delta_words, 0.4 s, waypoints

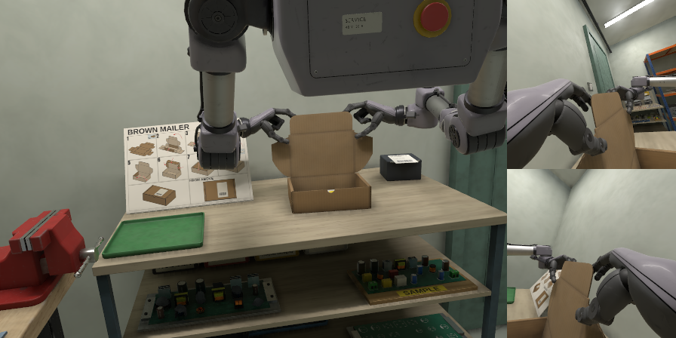R 300 189 1192, -84 55 6, -45 -75 48, 63, tips 16 7 124, 24 85 125, 5 86 125, -11 40 66, -27 38 59. L 104 190 1196, 84 55 2, -47 75 -47, 63, tips 15 -8 124, 24 -86 125, 5 -86 125, -11 -40 66, -27 -38 60. Base. Camera 1268, -2 25 97, 100 8 0

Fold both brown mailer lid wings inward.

R left 8 up 1 near 8 tipaway 21 ccw 6 tipright 9 close 1t500500500i500500500m500500500r500500500l500500500 L right 8 near 8 tipaway 22 cw 6 tipleft 9t500501500i500499500m500500500r500500500l500500500 B500500500
